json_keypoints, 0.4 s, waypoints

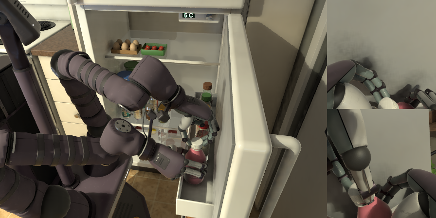R 491 -44 26, 53 58 -62, 74 -67 0, 55, tips 16 6 140, 25 76 141, 7 76 141, -9 37 57, -23 35 52. L 493 -38 97, 6 3 -100, -96 -27 -6, 26, tips 16 -21 139, 23 -63 140, 6 -62 139, -9 -36 57, -23 -35 52. Camera 507 -546 585, -17 79 -59, 98 19 -2
{"right": {"points": [427.4, -113.9, 99.6, 462.9, -18.9, 25.5, 518.4, -68.7, 25.8], "thumb": [16.4, 6.2, 139.9], "index": [24.7, 75.7, 140.9], "middle": [6.7, 75.9, 140.7], "ring": [-8.9, 36.5, 57.3], "little": [-23.0, 35.4, 52.1]}, "left": {"points": [486.5, -41.3, 217.1, 471.2, -44.4, 95.9, 515.7, -32.1, 98.8], "thumb": [15.7, -21.3, 139.0], "index": [23.3, -62.8, 140.3], "middle": [5.9, -62.4, 139.3], "ring": [-8.8, -36.5, 57.4], "little": [-23.3, -35.0, 51.9]}}

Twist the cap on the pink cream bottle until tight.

{"right": {"points": [427.4, -113.3, 99.5, 468.2, -23.2, 25.2, 512.9, -63.2, 25.4], "thumb": [17.2, 35.1, 134.9], "index": [21.8, 60.0, 137.2], "middle": [6.3, 60.1, 136.2], "ring": [-8.8, 36.6, 57.4], "little": [-23.1, 34.6, 52.8]}, "left": {"points": [487.1, -33.8, 216.3, 481.2, -29.2, 95.6, 506.4, -46.2, 97.6], "thumb": [15.6, -40.9, 134.0], "index": [22.4, -52.1, 136.6], "middle": [5.9, -54.9, 136.3], "ring": [-8.7, -36.5, 57.3], "little": [-23.1, -35.9, 52.1]}}
